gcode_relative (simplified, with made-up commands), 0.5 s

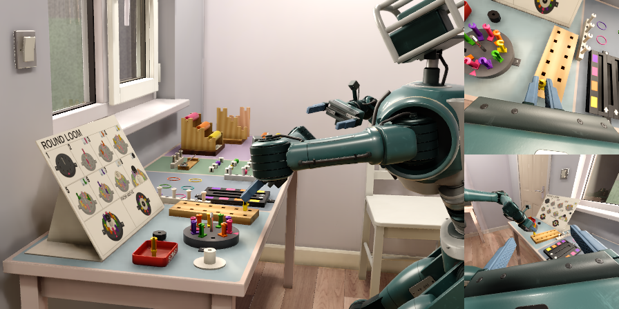R 327 -253 989, 51 86 -7, 83 -47 28, 110. L 470 73 814, 66 12 -75, 18 -98 0, 14. Base. Camera 20 1576 1259, 30 -93 -21, -95 -32 2

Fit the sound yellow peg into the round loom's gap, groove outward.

T2 G91 G1 X5.9 Y72.9 Z52.5 A-0.1 B0.0 C8.8 S8.6
